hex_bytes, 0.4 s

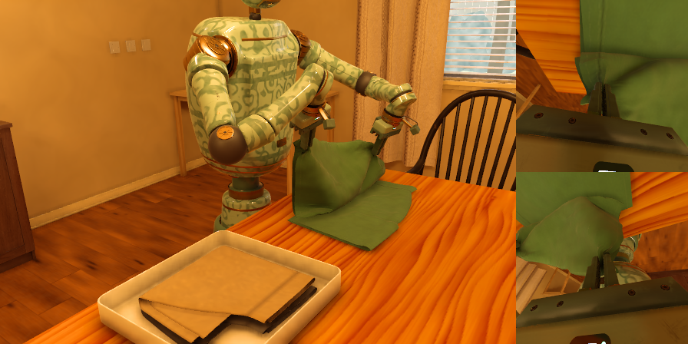R 129 340 1243, -6 89 44, -78 24 -58, 8. L 392 438 1475, -26 92 28, -74 -1 -67, 4. Base. Camera 1332, -1 32 95, 100 3 0

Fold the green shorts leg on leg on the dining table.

9718258B17D37CF808F638C97FF84B7FF7E77FDF73800800800
